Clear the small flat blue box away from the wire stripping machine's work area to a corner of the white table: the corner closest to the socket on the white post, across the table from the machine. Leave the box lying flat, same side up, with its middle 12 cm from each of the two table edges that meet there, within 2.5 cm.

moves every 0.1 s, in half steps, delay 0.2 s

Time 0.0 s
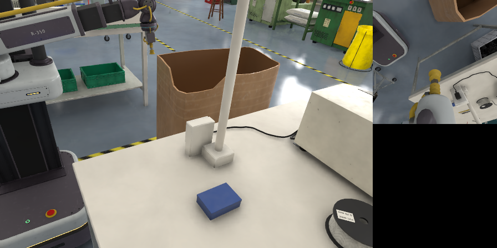C534 R464597529512599493596490525040e435555524

hold
R502500486500502500500
R508502464501506499500
R517506437504512496500
R522508412508518491500
R527510395511520485500
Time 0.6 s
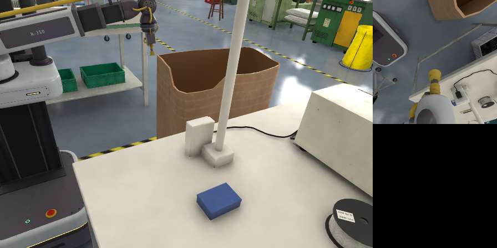C534 R465597525513599493597489522040e435555521

R528510388513520482500
R528510388512520481500
R528510388512520481500
R528510388509520484500
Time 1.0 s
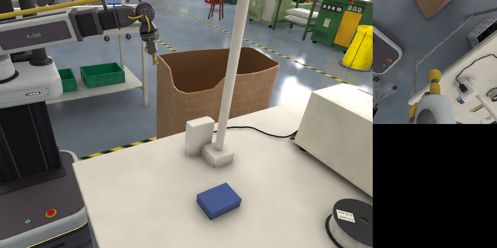C534 R470599504522598499597478507040e436557503

R528510385505522488500
R528510388501522493500
R528510388500520497500
R529510387499520499500
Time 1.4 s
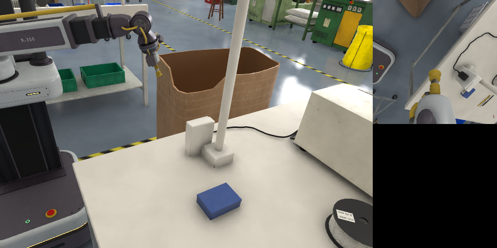C534 R476602481531595500595469492040e436560483

R530512389499520499500
R528512391499520499500
R531514388499518499500
R532514389499518499500
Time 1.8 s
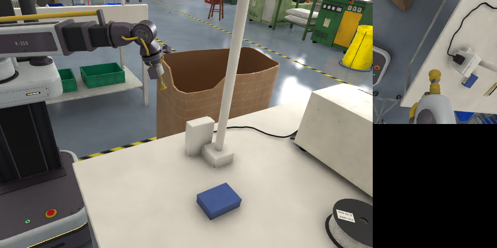C534 R482604458532595496592468478040e441562466

R534514391500516500500
R534514391500516500500
R537516390499516499500
R541520392499516499500
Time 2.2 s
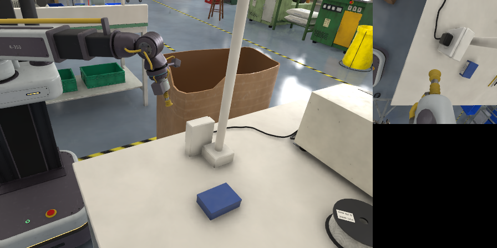C534 R489607435532594492589467468040e448564448

R546522396499514499500
R550526400499512499500
R553530402499510501500
R557536404500510503500
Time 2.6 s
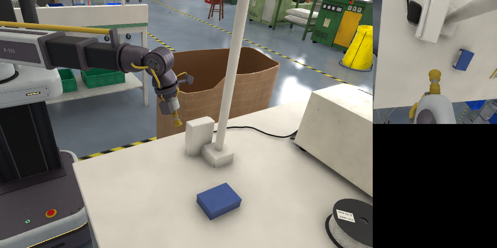C534 R497611413532594488585466459040e457567430

R559538408502508504500
R561542412502508507500
R562542416503508508500
R558540426503506506500
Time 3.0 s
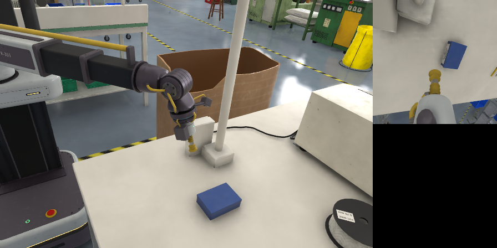C534 R509618394529595487583469453040e471573413

R546534440
R529522462500502500500
R513510482
hold
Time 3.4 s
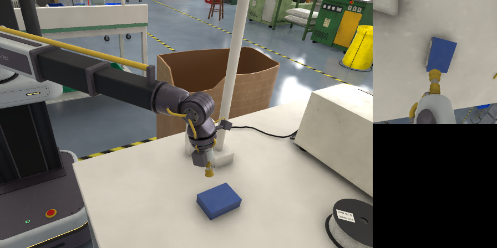C534 R520626380525596488582472450040e484579398

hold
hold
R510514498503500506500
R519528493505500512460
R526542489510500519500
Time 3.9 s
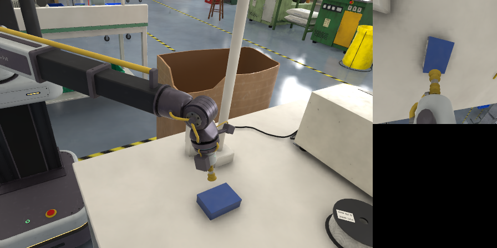C534 R521627379525596487582472449040e486580396

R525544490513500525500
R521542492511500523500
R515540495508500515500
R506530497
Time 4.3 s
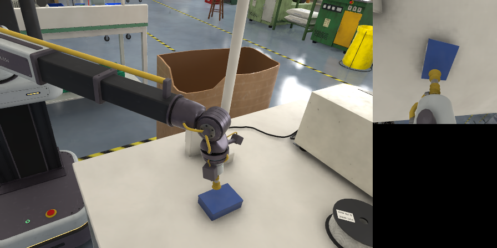C534 R525634377513599493584485448000e496586392

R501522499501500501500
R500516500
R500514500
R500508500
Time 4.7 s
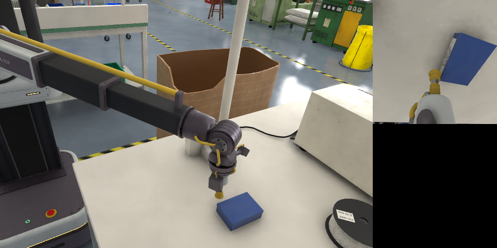C534 R527640376506600497585493448000e501591389

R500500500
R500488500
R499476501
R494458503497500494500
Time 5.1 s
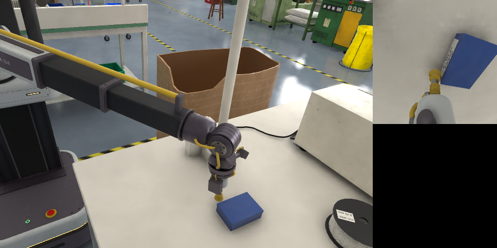C534 R527642376506600497585493448000e502593389

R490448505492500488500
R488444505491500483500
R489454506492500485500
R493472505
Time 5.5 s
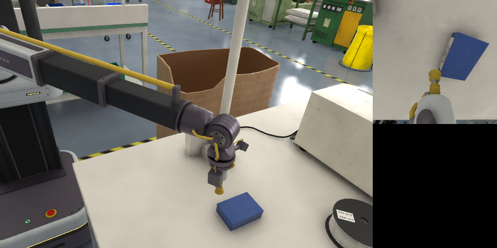C534 R526635377510599494585489448000e499586391

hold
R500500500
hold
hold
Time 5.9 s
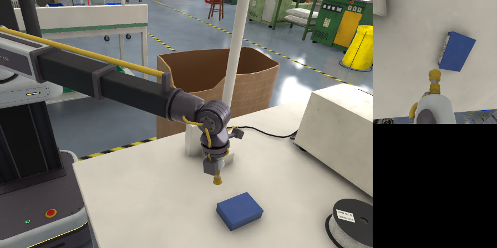C534 R524629378517598491584481449000e494581393

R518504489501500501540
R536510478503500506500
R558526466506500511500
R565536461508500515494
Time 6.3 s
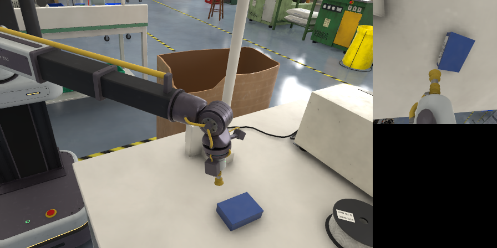C534 R526629376516598492584482448000e495581393

R558542466508500512500
R539542478505500507500
R518534489502500504500
R510526495
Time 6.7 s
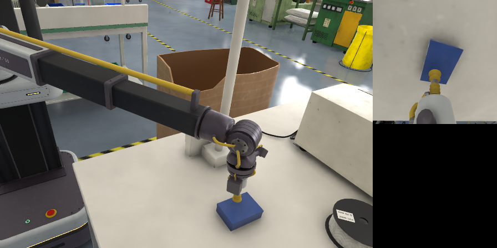C534 R538636370508600496585492448000e511587383

R506520497
R501516499
hold
R500510500
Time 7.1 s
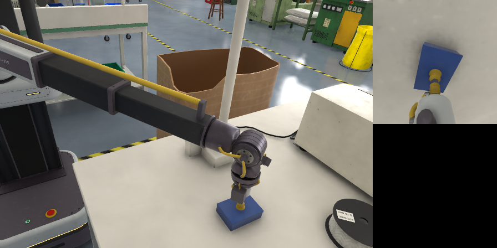C534 R540641368506600497585493448000e515592382

R500498500
R497484500500500497500
R494462503497500492500
R490444505494500486500
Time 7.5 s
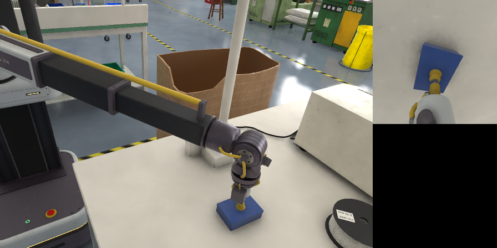C534 R540641368506600497585493448000e515592381

R488442508492500485500
R486452506492500485500
R490470505
R497488500
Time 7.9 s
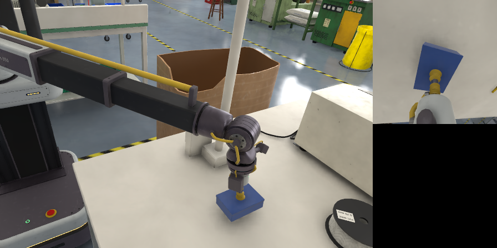C534 R538631369515599493584484448000e510584384

hold
hold
hold
R481490507
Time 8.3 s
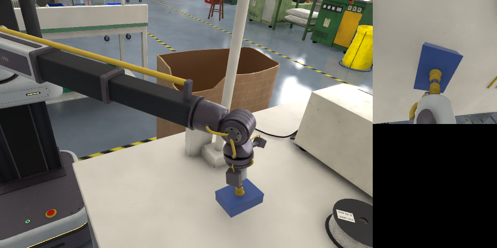C534 R538629370517598491584481448000e507581385

R460480515499500499500
R432468525497500494500
R415462531495500493500
R403460533494500489500
R401464535492500488500
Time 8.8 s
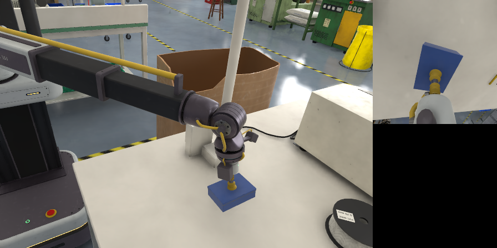C534 R530626372519598491583479449000e499579389

R397472537492500488500
R396476538494500489500
R394480537494500492500
R394484537
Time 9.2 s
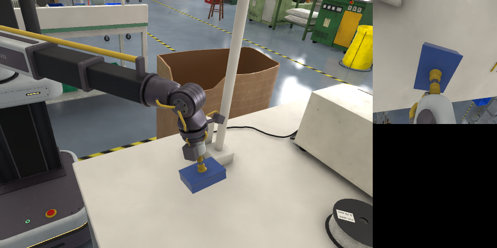C534 R510619380526595486581470450000e475574398

R396490538
R396498538
R393510538502502504500
R396522538503502508500
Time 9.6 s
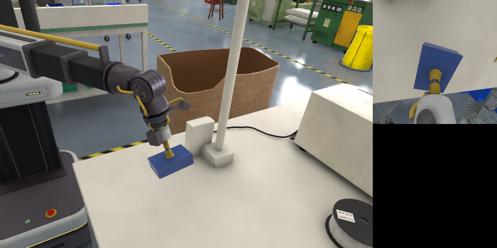C534 R489615387530594483580466451000e453572407

R398536535508502515500
R405546533511500521500
R418560528514500523500
R432570525514500523500
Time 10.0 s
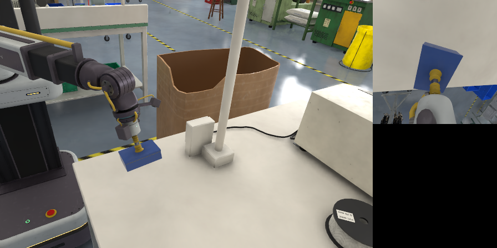C534 R468620395524596485581472449000e434575415

R457568515512500519500
R476558508508500512500
R493542502505500507500
R499528501
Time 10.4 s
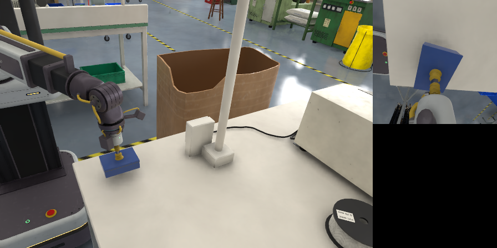C534 R454633400510599495584489447000e428584416

R500520500
R500516500
R500508500
hold
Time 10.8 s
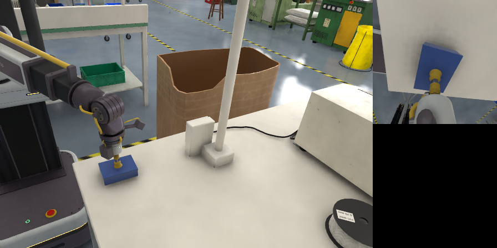C534 R453640400506600497585493447000e428590415

hold
R500504500500500500530
hold
hold
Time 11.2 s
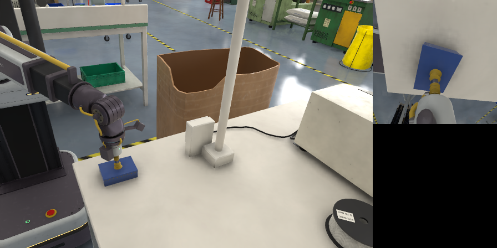C534 R453641400506600497585493447000e428591415

hold
hold
hold
R500494500
R500484500
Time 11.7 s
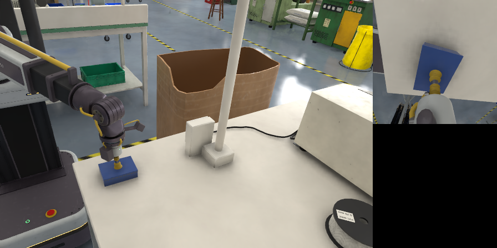C534 R453642400506600497585493447040e428591415

R499466501499500499500
R494448503498500496500
R486426509495500490500
R477410514488500481500
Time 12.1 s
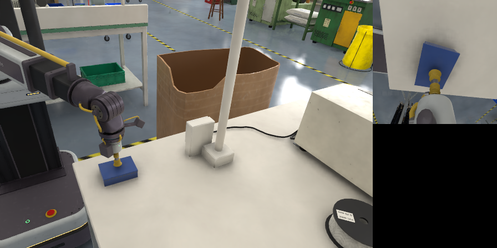C534 R453637400507600496585492447040e428589415

R470406519485500475500
R464416522485500475500
R466434520488500481500
R470450519
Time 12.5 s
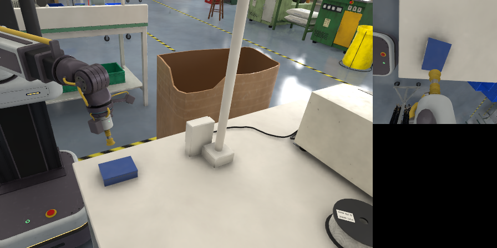C534 R448619403520597488583477449040e419575421

R479470511497500494500
R490488505
hold
hold
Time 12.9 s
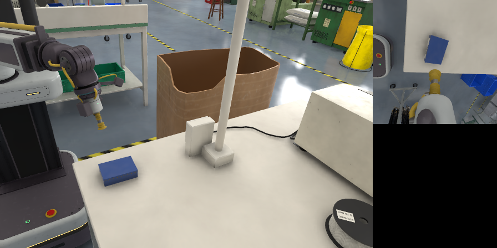C534 R442610406527595484581468450040e409568427

hold
hold
hold
hold
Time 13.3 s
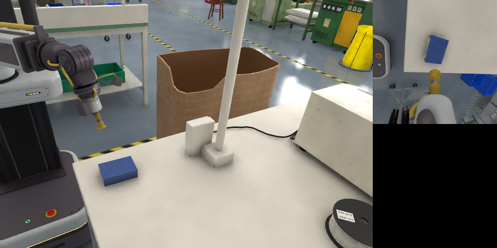C534 R442610406527595484581468450040e408568428

hold
hold
hold
hold
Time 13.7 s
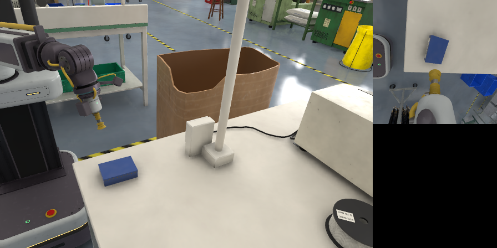C534 R442610406527595484581468450040e408568428

done
